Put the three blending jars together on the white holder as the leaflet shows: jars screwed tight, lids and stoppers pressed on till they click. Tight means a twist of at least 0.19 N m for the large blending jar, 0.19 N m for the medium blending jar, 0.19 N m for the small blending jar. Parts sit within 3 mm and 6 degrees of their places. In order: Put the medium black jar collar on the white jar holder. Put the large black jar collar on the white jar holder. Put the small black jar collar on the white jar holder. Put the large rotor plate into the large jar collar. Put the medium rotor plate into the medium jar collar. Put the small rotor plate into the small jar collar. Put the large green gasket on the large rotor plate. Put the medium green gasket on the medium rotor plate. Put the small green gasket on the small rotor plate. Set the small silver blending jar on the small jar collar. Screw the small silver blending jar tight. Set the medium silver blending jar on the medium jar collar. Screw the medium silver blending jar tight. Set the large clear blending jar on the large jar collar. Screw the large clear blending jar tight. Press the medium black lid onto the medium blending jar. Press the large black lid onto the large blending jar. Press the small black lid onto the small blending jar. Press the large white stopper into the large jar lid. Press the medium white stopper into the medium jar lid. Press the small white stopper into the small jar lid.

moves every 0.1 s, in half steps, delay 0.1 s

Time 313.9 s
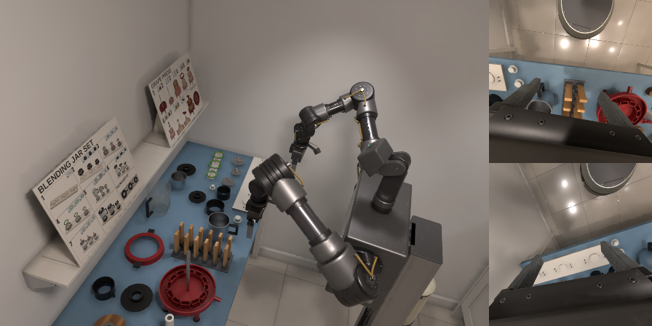C536 R589774618500600500463500407110e642673619 L537779521500600500463500407110e537670470

hold
R500504500 L500506500
R500518500e500518500 L500518500e500518500
R500538500e500536500 L500536500e500536500
R500554500e499552502 L500552500e500550500
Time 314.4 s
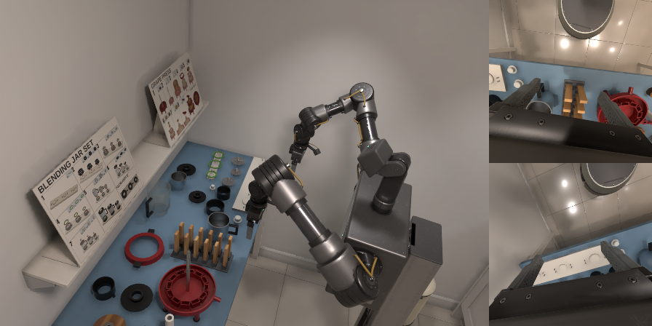C536 R589778618500600500463500407110e642676619 L538783521500600500463500407110e537673470

R500556500e497552501 L500556500e497554501
R500554500e497552501 L500556500e497552501
R501548498e500548500 L501548498e500548500
R501536498e505542497 L501536498e503538497
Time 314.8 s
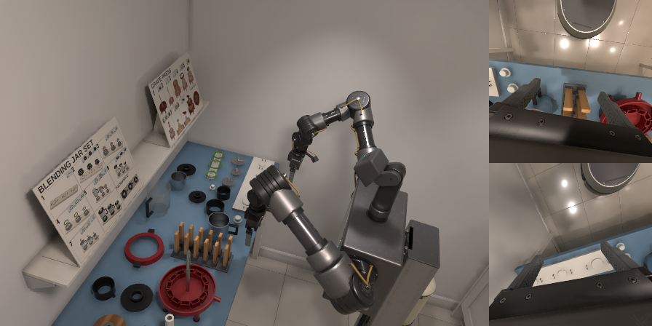C536 R589788618500600500463500407110e642686619 L537793521500600500463500407110e537683471

Re505526497 L501518498e504522495
hold
hold
hold
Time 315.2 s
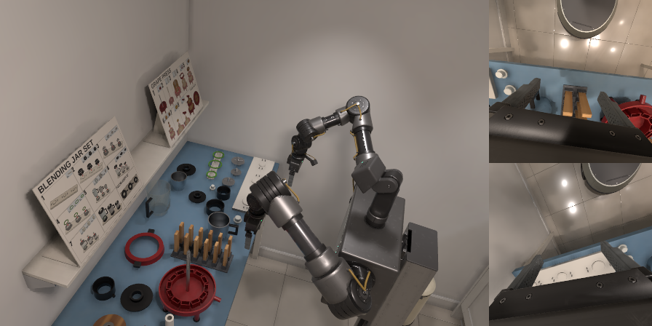C536 R589790618500600500463500407110e643689619 L538795521500600500463500407110e537686470

hold
hold
L498488487
L497472468
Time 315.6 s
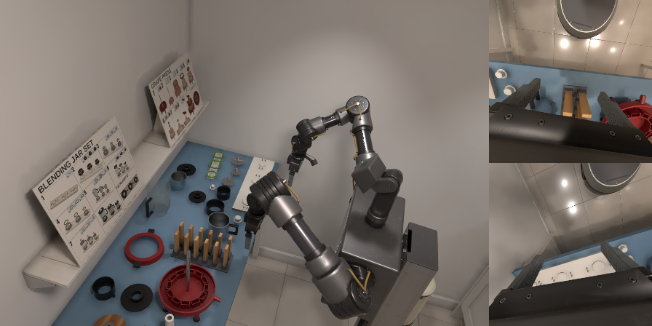C536 R589791618500600500463500407110e642689619 L537795521500600500463500407110e537686469

L496452440
L495438417
L492432397
L492434391
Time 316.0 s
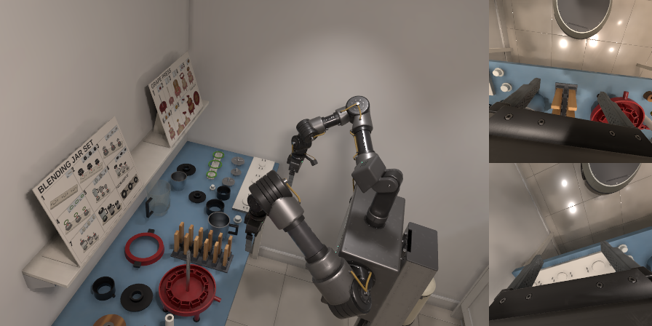C536 R589791618500600500463500407110e642689619 L537785507500600500463500407110e535675456

L494442400
L495450417
L496460438
L497472457
